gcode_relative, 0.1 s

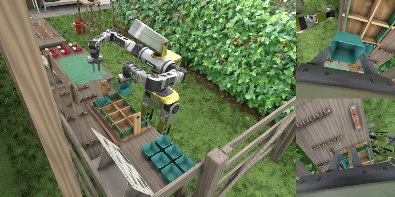R 360 -347 243, 0 0 -100, -98 20 0, 28. L 289 -69 223, -2 -34 -94, 100 -4 -1, 84. Base. Camera 993 1016 1105, -52 -60 -61, -78 63 4

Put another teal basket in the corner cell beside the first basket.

T2 G91 G1 X3.7 Y-19.4 Z-12.3 A0.0 B0.0 C0.0 S82.5
